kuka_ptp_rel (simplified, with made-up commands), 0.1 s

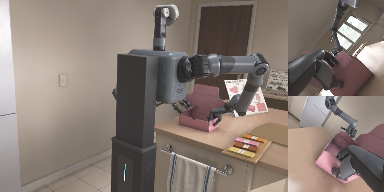R joints 85 60 -129 93 10 34 50, 501 -124 45, 1 18 -98, -4 98 18, 6, tips 18 38 122, 25 60 123, 6 60 123, -14 43 56. L joints 12 34 -13 92 119 -72 -94, 500 98 90, 17 -74 -65, 13 67 -73, 54, tips 17 -11 123, 27 -81 125, 6 -83 125, -13 -40 66. Torso joints 782. Base. Camera -1009 -811 557, 74 63 -22, 65 -75 5

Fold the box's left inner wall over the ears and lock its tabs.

R: PTP_REL {A1 0.03, A2 0.01, A3 0.00, A4 0.05, A5 -0.01, A6 -0.04, A7 0.02}
R: GRIP(0.0)
L: PTP_REL {A1 -0.15, A2 0.53, A3 -1.21, A4 1.75, A5 -2.16, A6 2.07, A7 1.67}
L: GRIP(51.4)
L: SET_index({index_x 0.1, index_y 2.4, index_z -0.2})
L: SET_middle({middle_x 0.0, middle_y 2.1, middle_z 0.0})
